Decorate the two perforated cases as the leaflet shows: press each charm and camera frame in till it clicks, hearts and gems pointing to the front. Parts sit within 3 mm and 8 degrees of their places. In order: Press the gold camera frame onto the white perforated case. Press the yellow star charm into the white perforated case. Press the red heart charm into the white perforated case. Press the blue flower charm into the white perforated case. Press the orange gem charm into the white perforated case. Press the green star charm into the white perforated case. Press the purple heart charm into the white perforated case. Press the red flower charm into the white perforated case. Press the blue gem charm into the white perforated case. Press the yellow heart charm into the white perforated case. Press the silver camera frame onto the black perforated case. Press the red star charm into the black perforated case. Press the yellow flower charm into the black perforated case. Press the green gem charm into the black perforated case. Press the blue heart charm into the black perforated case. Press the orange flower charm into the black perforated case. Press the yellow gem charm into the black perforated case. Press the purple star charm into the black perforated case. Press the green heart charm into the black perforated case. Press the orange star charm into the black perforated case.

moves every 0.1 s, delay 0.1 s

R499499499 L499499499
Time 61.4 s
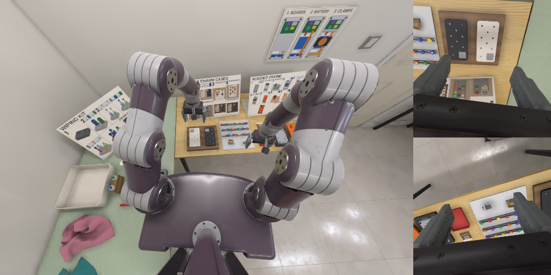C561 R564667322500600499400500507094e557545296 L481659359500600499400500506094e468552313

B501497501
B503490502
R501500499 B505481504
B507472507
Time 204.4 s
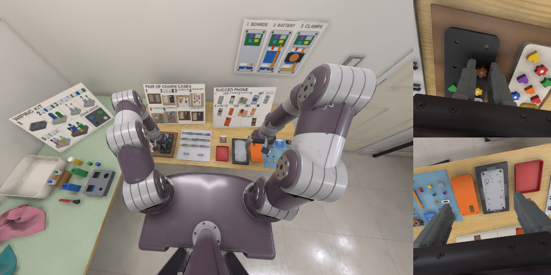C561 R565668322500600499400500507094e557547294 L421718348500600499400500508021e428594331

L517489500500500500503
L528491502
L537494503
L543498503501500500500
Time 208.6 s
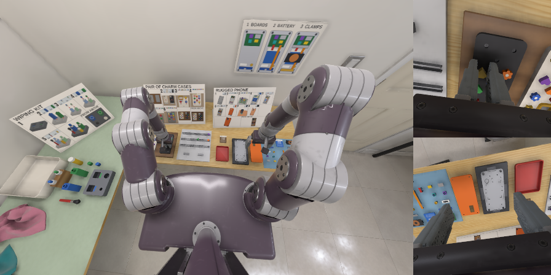C561 R565668322500600499400500507094e557547294 L432719347500600500400500508017e435593333

L500506500
L500506499
hold
L500506499
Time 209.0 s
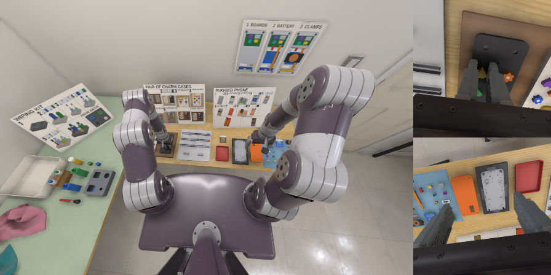C561 R564668322500600499400500507094e557547295 L431721348500600500400500509017e435595334

hold
hold
L500503499
L500500499500500500510
L500500499500500500506
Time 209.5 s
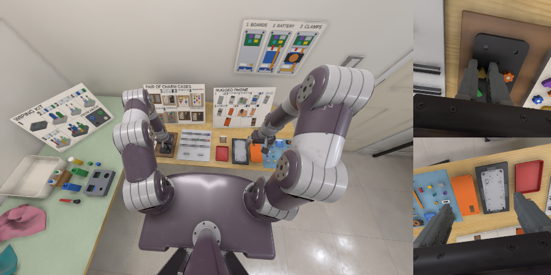C561 R564668322500600499400500507094e557547295 L431720348500600500400500509020e435595334

L501498499
L501494499
L501490499500499500500
L508489502500494500500
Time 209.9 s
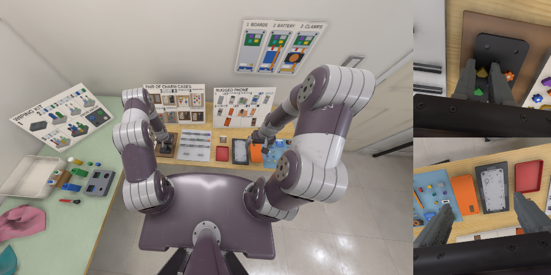C561 R565668322500600499400500507094e557547294 L432719347500600500400500509023e435594333

L517491506500489500500
L526493510500486500500
L533494512500486499500
L540495514500486499500
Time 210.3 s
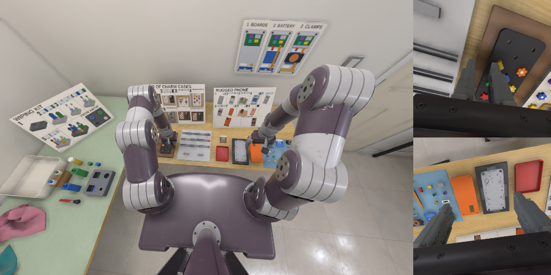C561 R565668322500600499400500507094e557547294 L440716351499600500400499492023e442591334

L544496516500486499500
L546497517501486500500
L546497518501486499500
L545499517500486499500
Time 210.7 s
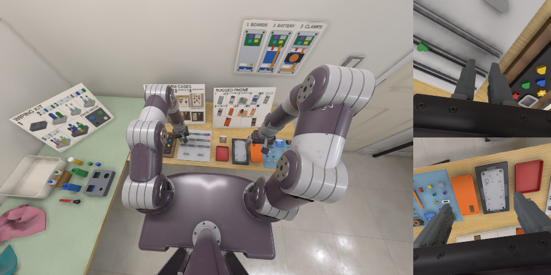C561 R564668322500600499400500507094e557547294 L459714358499600500404499471023e456591335

L545500517500486499500
L546501517500486499500
L546502517501486499500
L544503517501486499500
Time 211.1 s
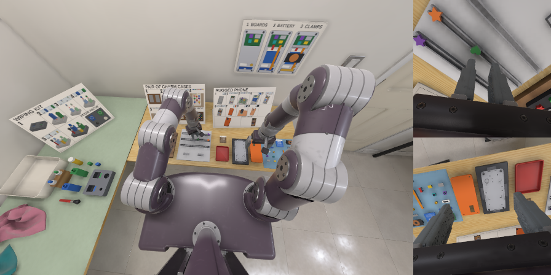C561 R564668322500600499400500507094e557547294 L479715366499600500413499451023e470595335

L541504516500486499500
L535505513500486499500
L528506510501486499500
L519506507501489499500
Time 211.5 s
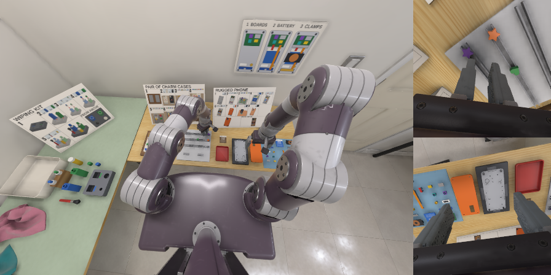C561 R564668322500600499400500507094e556547294 L496717373499600499426499433023e480603334

L511506504501492499500
L504504502
L501501500501499499500
hold
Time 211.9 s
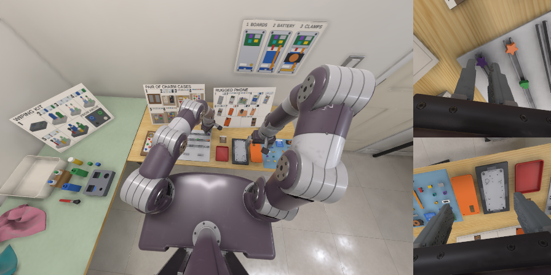C561 R564668321500600499400500507094e557547294 L500720374500600500433500426023e483608333

L499500499
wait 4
L499499499
hold
hold
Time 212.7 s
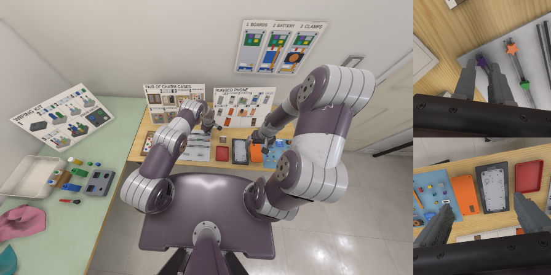C561 R564668322500600499400500507094e557547294 L500720374500600500433500426023e483608333

L499503500
L498507500499500500500
L499507499
L500504500
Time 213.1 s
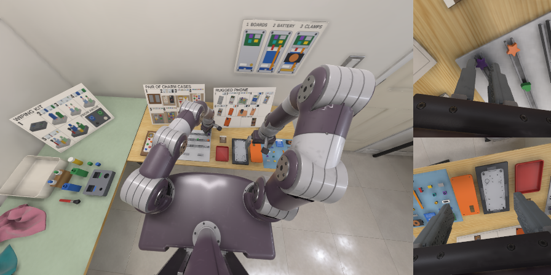C561 R564668322500600499400500507094e557547294 L500722375500600499433499426023e483611333

hold
L499499499
L499499499500500500477
hold
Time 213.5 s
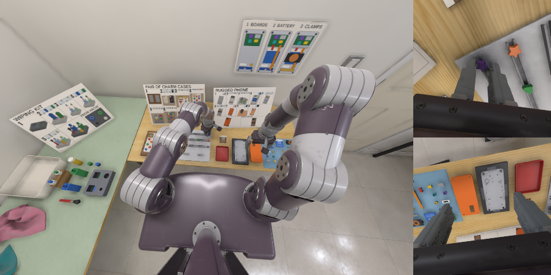C561 R564668321500600499400500507094e557547294 L500723375500600499433499426021e483612333

hold
hold
L499498499
L499494499
L498489498
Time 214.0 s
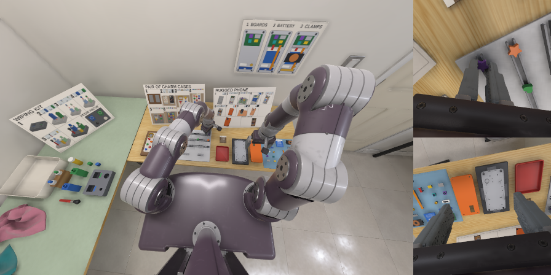C561 R564668322500600499400500507094e557547294 L500722375500600499433499426017e483612333

L491487495
L481487492
L470489488
L461491485500499500500
